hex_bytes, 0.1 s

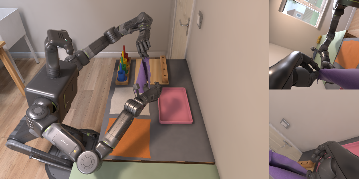R 69 685 801, -3 20 98, 100 0 3, 34, tips 15 22 124, 21 71 125, 4 71 125, -12 72 122, -28 74 109. L 41 558 897, 30 81 -50, 45 34 82, 0, tips 19 -49 121, 26 -59 126, 5 -45 121, -10 -43 56, -22 -41 51. Base. Camera 891, -2 67 74, 100 4 0

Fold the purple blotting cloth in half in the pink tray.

800800800800800800A53800800800800800800800800800800800800800800800800800800800800800FFF800800800800800800800800800800800800800800800800800800
